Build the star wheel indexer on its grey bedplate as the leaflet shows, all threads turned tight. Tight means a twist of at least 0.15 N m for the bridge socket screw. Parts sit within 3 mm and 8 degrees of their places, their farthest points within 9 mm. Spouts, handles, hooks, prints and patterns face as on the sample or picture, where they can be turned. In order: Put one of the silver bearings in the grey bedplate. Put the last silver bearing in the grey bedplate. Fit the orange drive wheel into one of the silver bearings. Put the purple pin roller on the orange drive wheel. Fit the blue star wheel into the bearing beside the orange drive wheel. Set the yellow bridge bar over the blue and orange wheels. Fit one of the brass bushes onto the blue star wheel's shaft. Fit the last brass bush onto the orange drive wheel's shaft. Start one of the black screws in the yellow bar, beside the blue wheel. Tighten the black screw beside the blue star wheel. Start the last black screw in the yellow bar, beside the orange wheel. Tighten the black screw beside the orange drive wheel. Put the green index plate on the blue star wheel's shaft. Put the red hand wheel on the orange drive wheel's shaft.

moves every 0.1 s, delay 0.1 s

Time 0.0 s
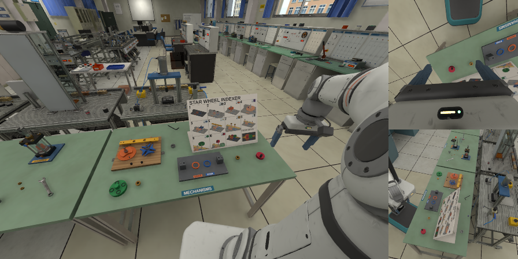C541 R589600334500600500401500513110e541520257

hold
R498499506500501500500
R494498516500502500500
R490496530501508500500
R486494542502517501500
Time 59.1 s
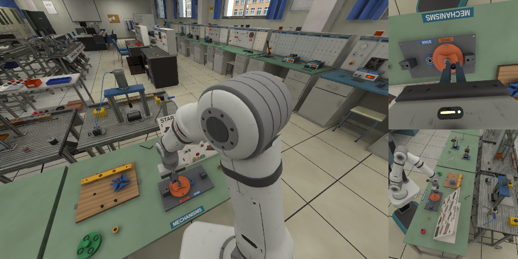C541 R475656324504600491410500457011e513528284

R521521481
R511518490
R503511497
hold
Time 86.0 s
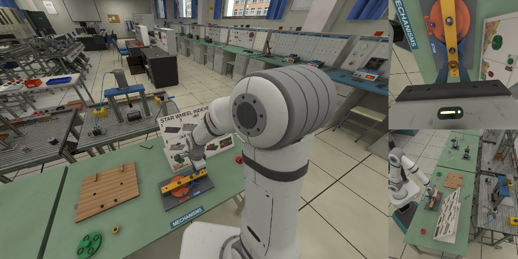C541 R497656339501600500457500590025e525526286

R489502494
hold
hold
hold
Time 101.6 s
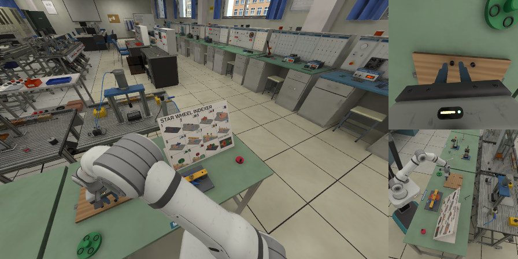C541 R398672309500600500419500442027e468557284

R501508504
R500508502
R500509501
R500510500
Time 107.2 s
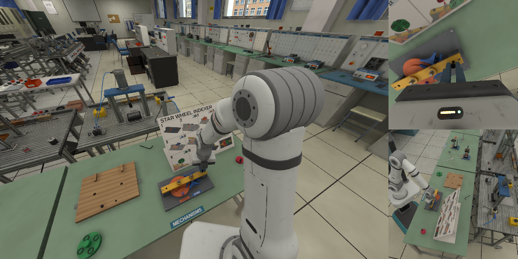C541 R508662344500600500600500509010e527528292

R500509500
R500506500
hold
hold
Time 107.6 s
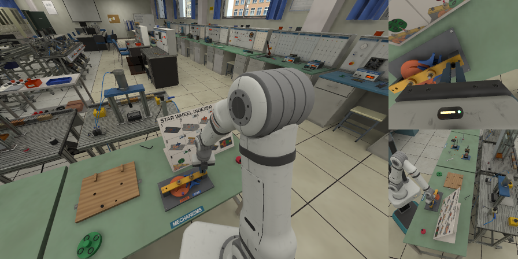C541 R508664345501600500600499509010e526529294

R500504500500523501500
R500504500500546501500
R500504500500558501500
R500504500500559500500
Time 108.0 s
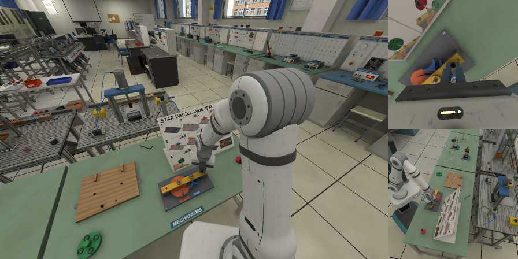C541 R508664345500600500595500470010e526529294

R500503500500560500500
R500503500500560500500
R501503499500560500500
R501503499500560500500
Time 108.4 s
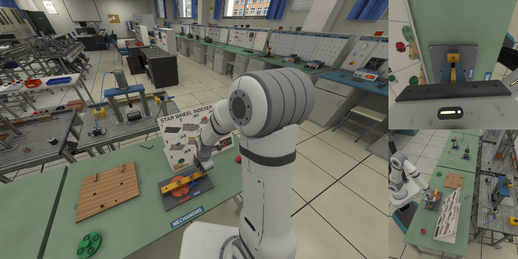C541 R508664345500600500542500409010e526529294

R501503499500561500500
R501503499500560501500
R501503499500560501500
R501503498500560500500
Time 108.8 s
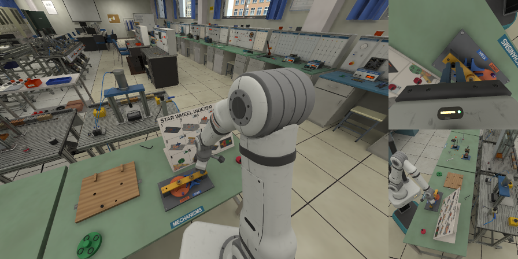C541 R508664345500600501462501408010e526529294

R501503498499560500500
R501503498499560501500
R500503498499560501500
R500503498499560501500
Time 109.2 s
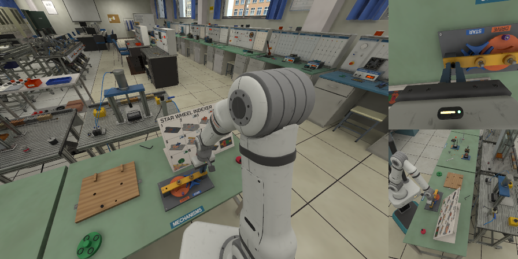C541 R508664345500600501406500466010e526529294

R500503497499560501500
R500503497499560501500
R500503497499560501500
R499503498499560501500
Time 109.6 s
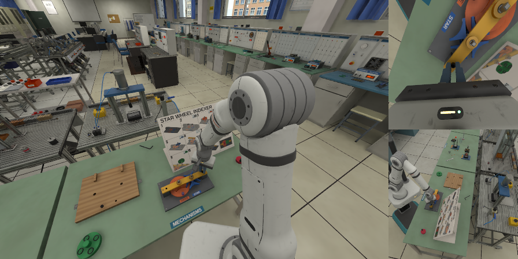C541 R508664345500600501412500547010e526529294

R499503498499560501500
R499503498500560501500
R499503498500560501500
R499503498500560501500
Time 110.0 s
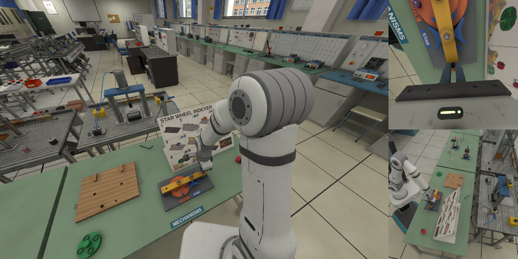C541 R508664345501600500475500597010e526529294

R499503498500560501500
R499503499500560501500
R499502499500560501500
R499502499500556501500
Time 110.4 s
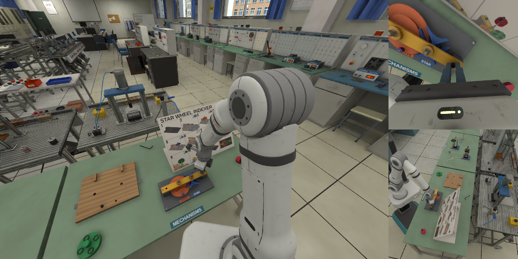C541 R508664345501600500555499584010e526529294

R499502499500537501500
R499502499500516501500
hold
hold
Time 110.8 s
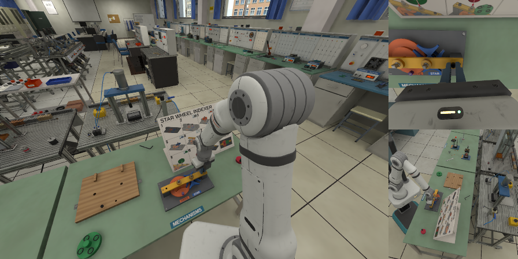C541 R508664345500600500585500553010e526529294

R499502500500500500511
hold
hold
hold
R500500500500496501500
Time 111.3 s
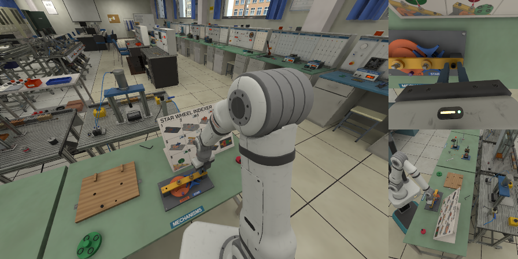C541 R508665345500600500585499553021e526530294

R500500500500478500500
R500500500500459500500
R500500500500447500500
R501500500500445500500
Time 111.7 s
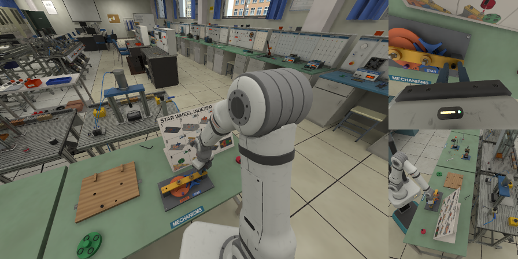C541 R508665345500600500567500575021e526530295

R500500500500444500500
R500500500500444499500
R500500500500444499500
R500500499500444500500
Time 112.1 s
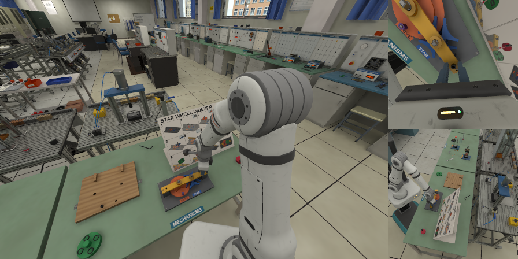C541 R508665345500600500495500600021e526530295

R500500500500444500500
R500500500500444500500
R500500500500444500500
R500500500500444500500
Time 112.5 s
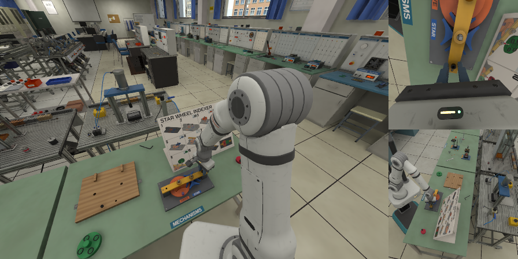C541 R508665345500600500426500567021e526530295

R500499500500444499500
R500499500500444499500
R500500500500444500500
R500500500500445500500
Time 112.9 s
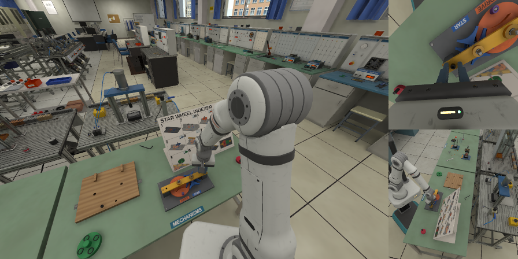C541 R508665345500600500400500495021e526530295

R500500500500445500500
R500500499500444499500
R501500500500444499500
R500500500500444500500
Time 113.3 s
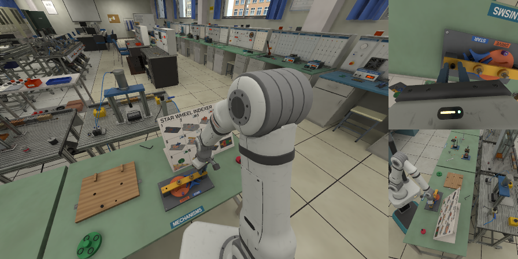C541 R508665345500600500432500426021e526530295

R500500500500444500500
R500500500500444500500
R500500500500444500500
R500500500500444500500
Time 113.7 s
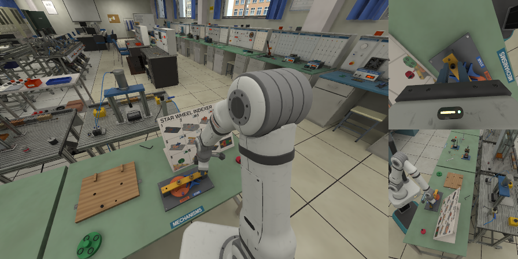C541 R508665345500600500504500400021e526530295

R500500500500444500500
R500500500500444500500
R500499500501444500500
R500499500501445500500
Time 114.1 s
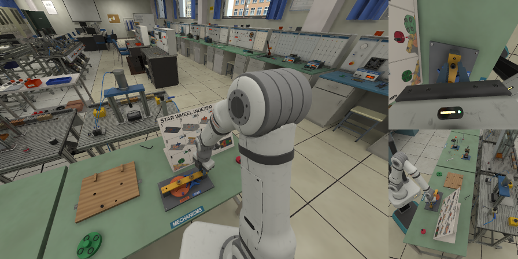C541 R508665345500600500574500432021e526530295

R500500499500445500500
R500500500500448499500
R500500500500465500500
hold
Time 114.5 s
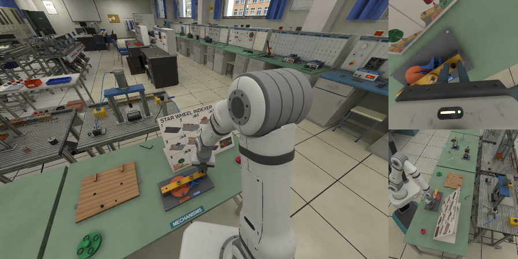C541 R508665344500600500600500502021e526530295

hold
hold
R500500500500500500479
hold
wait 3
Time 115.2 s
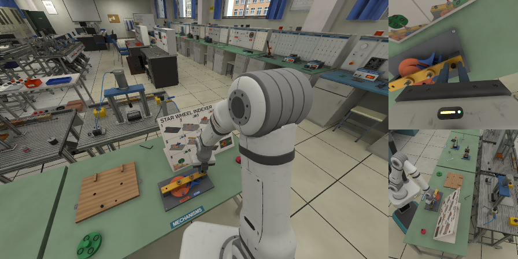C541 R508665344500600500599500515021e526530295

hold
hold
hold
R500500500500504500500
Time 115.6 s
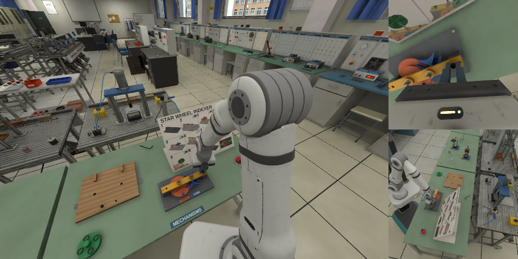C541 R508665344500600500599500515012e526530295

R500500500500522500500
R500500500500542500500
R500500500500553500500
R500500500500556500500
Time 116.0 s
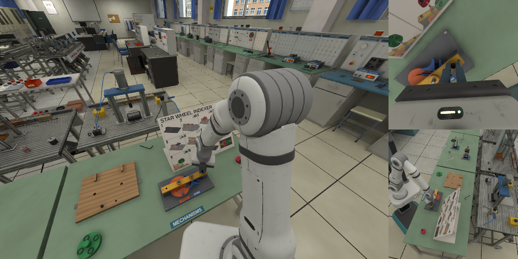C541 R508665345500600500597500476012e526530295

R500500500500556500500
R500500500500556500500
R500500500500556500500
R501500500500556500500
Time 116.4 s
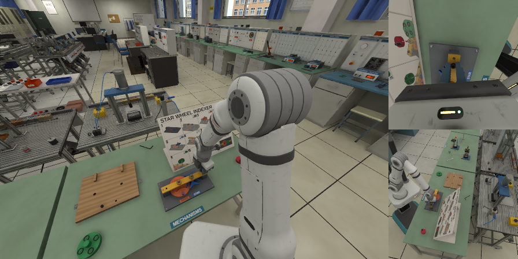C541 R508665345500600500552500415012e526530295

R501500499500556500500
R501500499500556501500
R501499499500556501500
R501499499500556500500
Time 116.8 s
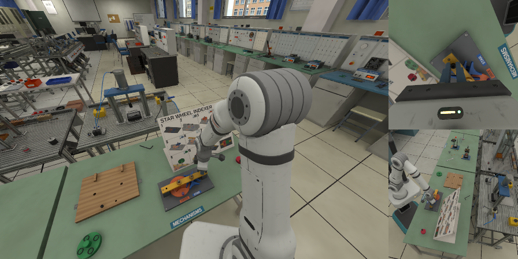C541 R508665345500600500477500403012e526530295

R501499499499556500500
R501499499500557500500
R501499498500557500500
R500499498500556500500
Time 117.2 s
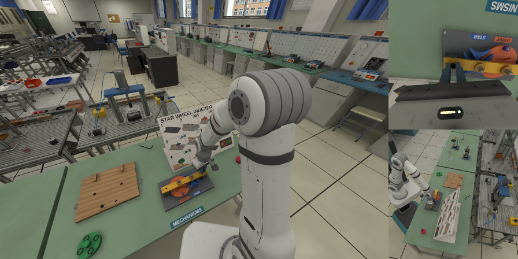C541 R508665345500600500414500448012e526530295

R500499498499556501500
R500499498499556501500
R500499498500556501500
R500499498500556500500
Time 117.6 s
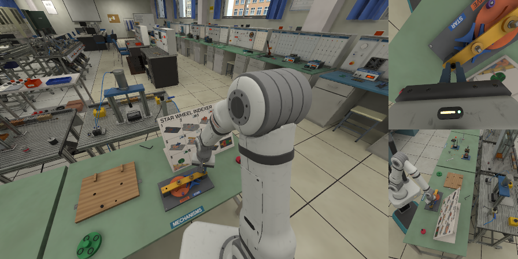C541 R508665345500600500403500524012e526530295

R500499498500556501500
R499499498500556501500
R499499498500556501500
R499499498500556501500
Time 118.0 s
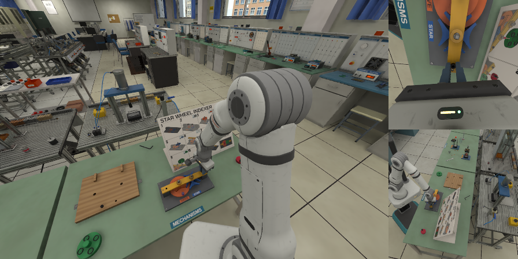C541 R508665345500600500448500586012e526530295

R499499499500556501500
R499499499500556501500
R499499499500556501500
R499499499500556501500
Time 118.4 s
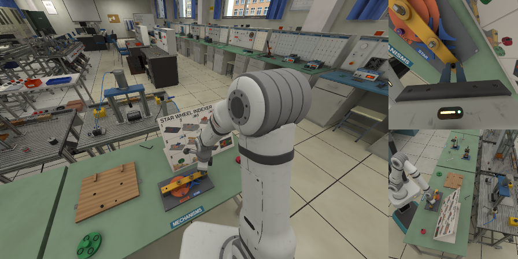C541 R508665345500600500524500597012e526530295

R499499499500556501500
R499499499500553501500
R499499500500535501500
hold
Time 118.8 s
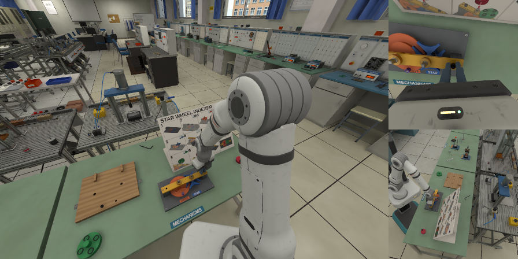C541 R508665344500600500583500555012e526530295

hold
hold
R499499500500500500510
R499500500500497500509
R499500500500478501500
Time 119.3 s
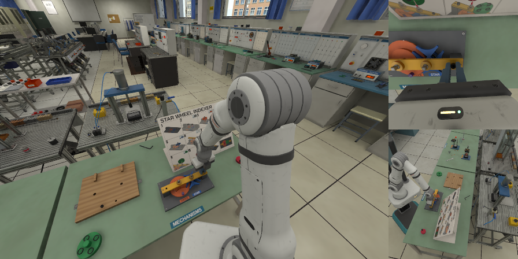C541 R508665345501600500586500551012e526530295

R499500500500458501500
R500500499500446500500
R501500499500444500500
R500500500500444500500
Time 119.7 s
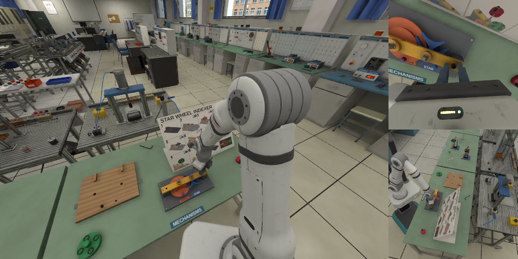C541 R508665344500600500553500585021e526530295

R500499500500444500500
R500500500500444499500
R500500500500444499500
R500500500500444500500
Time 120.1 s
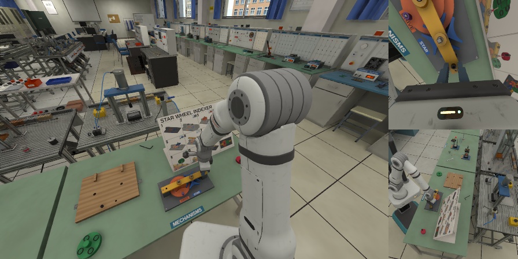C541 R508665344500600500478500597021e526530295

R500499500500444500500
R500499500500444500500
R500500500500444500500
R500500500500444500500
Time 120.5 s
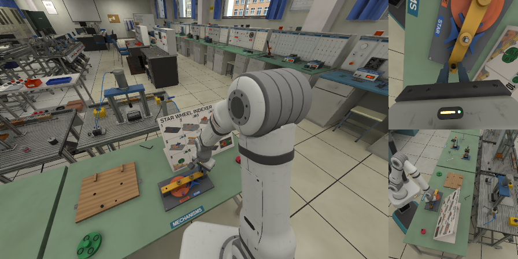C541 R508665345500600500415500553021e526530295

R501500500500444500500
R500500500500444499500
R500500500500444499500
R500500500500444500500
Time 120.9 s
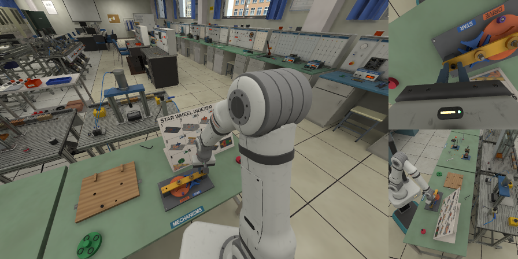C541 R508665345500600500403500478021e526530295

R500500500500444500500
R500500500500444500500
R500500500500444500500
R500499500500444500500
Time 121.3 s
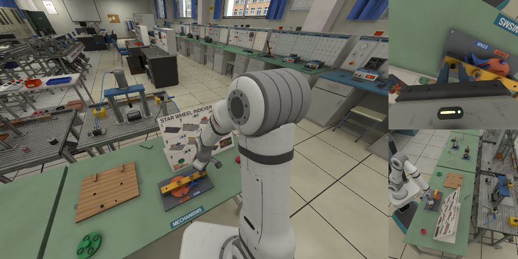C541 R508665345500600500447500415021e526530295

R500499500500444500500
R500500500501444499500
R500500500501444500500
R500500499500444500500
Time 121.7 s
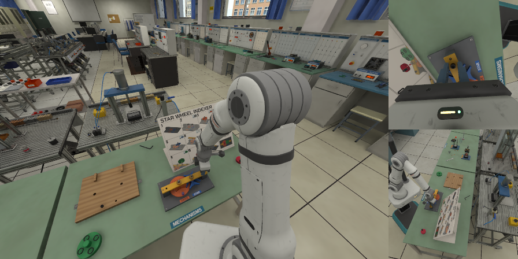C541 R508665345500600500522500403021e526530295

R500500500500444500500
R500500500500444499500
R500500500500444500500
R500499500500444500500
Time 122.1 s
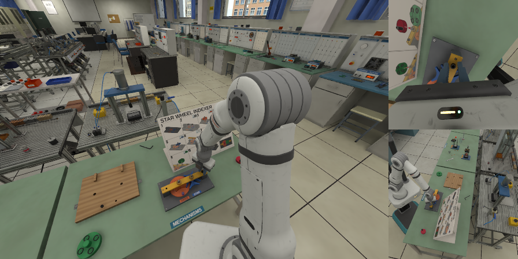C541 R508665345500600500585500447021e526530295

R500500500500447500500
R500500500500465500500
hold
hold
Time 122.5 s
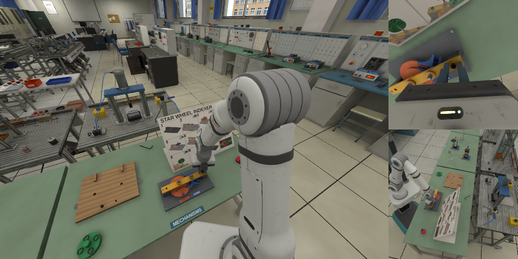C541 R508665345500600500599500512021e526530295

hold
R500499500500500500479
hold
hold
hold
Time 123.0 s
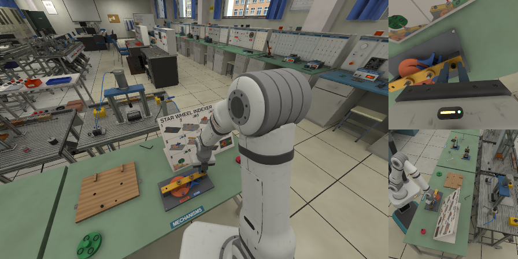C541 R508665345500600500599500514021e526530295

hold
hold
hold
hold
hold
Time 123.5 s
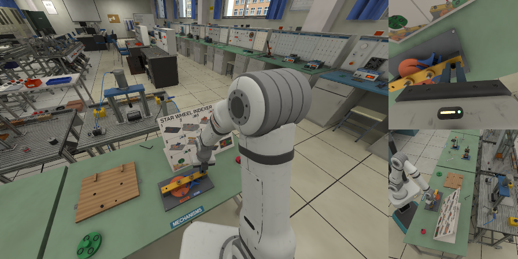C541 R508665345500600500599500514012e526530295

hold
R500500499500512500500
R500500499500533500500
R500500499500549500500
R500500499500555500500
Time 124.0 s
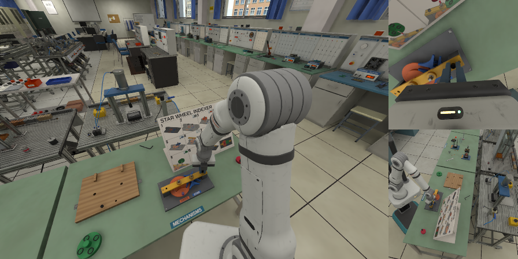C541 R508665345500600500600500495012e526530295

R500500499500556500500
R500500499500556500500
R500500499500556500500
R500500499500556500500
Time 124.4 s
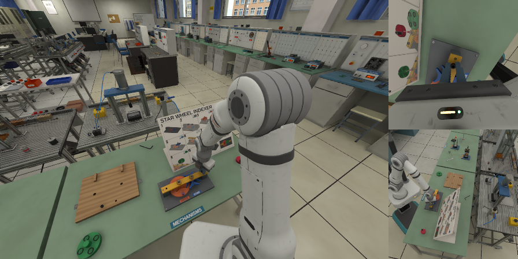C541 R508665345500600500568500426012e526530295

R500500499500556500500
R500500499500556500500
R500500499500556501500
R500500499500556501500
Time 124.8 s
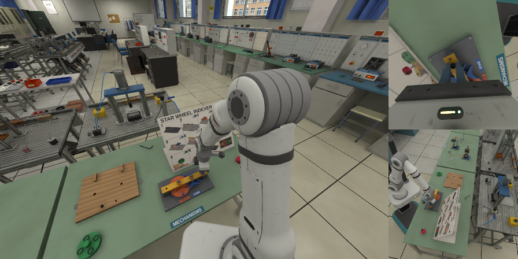C541 R508665345500600500496500400012e526530295

R500500499500556500500
R500500499500556500500
R500500499500556500500
R500500499500556500500
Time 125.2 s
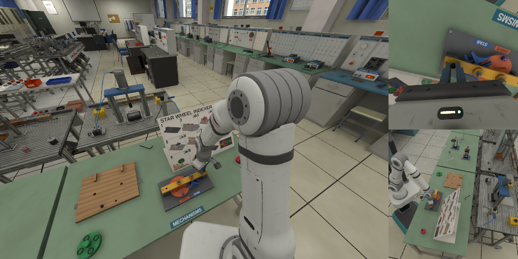C541 R508665345500600500426500432012e526530295

R500500499500556500500
R500500499500556501500
R500500499500556501500
R500500499500556501500
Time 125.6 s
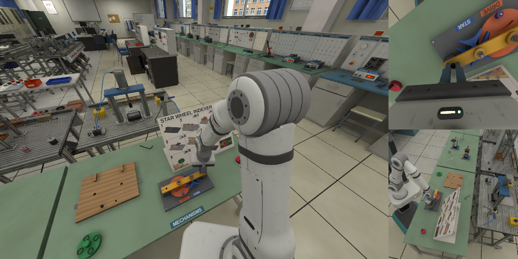C541 R508665345500600500400500504012e526530295

R500500499500556500500
R500500499500556501500
R500500499500556501500
R500499499500556501500
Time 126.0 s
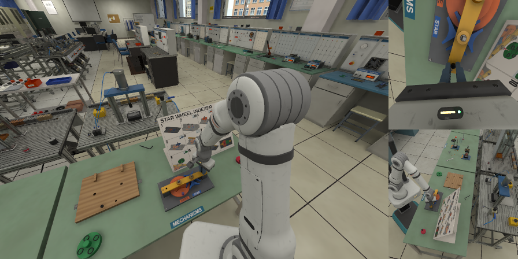C541 R508665345500600500432500574012e526530295

R499499499500556501500
R499499499500556501500
R499499499500556501500
R499499499500557501500
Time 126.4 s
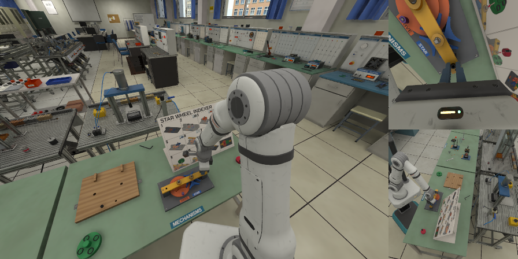C541 R508665345500600500504500600012e526530295

R499499499500557501500
R499499499500556501500
R499499499500544500500
R500499499500523500500
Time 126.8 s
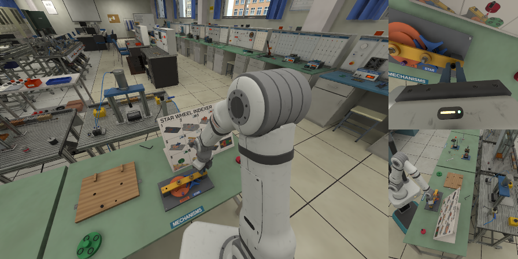C541 R508665345500600500574500567012e526530295

R500499499500507500500
hold
hold
R500500499500500500510
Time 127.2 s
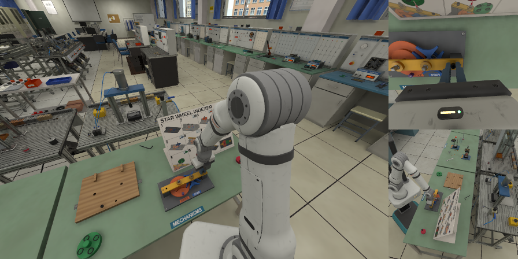C541 R508665344500600500586500550012e526530295

R500500499500496500500
R500500499500477500500
R499500500500457500500
R500500501500447500500
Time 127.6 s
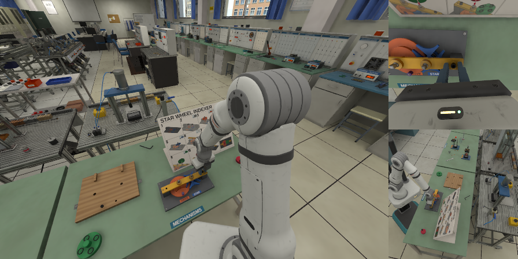C541 R508666344500600500580500560022e526530295

R500500501500444500500
R500500500500444500500
R500500500500444500500
R500500500500444500500
